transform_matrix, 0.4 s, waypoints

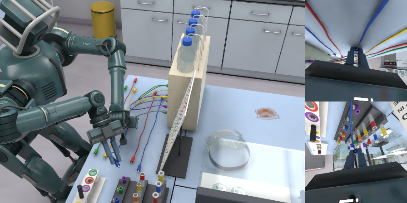R 478 -307 177, 48 -51 -71, 74 67 2, 12. L 418 42 17, -1 71 -71, -100 -2 0, 12. Base. Camera 770 -1015 1048, -17 75 -64, 97 23 0
right matrix: -0.466 0.743 0.481 0.478 0.536 0.669 -0.514 -0.307 -0.704 0.018 -0.710 0.177; gripper: 0.012
left matrix: 0.008 -1.000 -0.014 0.418 -0.707 -0.016 0.707 0.042 -0.707 0.005 -0.707 0.017; gripper: 0.012
base: 0.000 0.000 0.000

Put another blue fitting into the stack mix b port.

right matrix: -0.601 0.405 0.689 0.464 0.477 0.874 -0.098 -0.266 -0.642 0.269 -0.718 0.196; gripper: 0.000
left matrix: -0.226 -0.910 0.348 0.412 -0.737 0.393 0.549 0.037 -0.637 -0.133 -0.760 0.146; gripper: 0.000
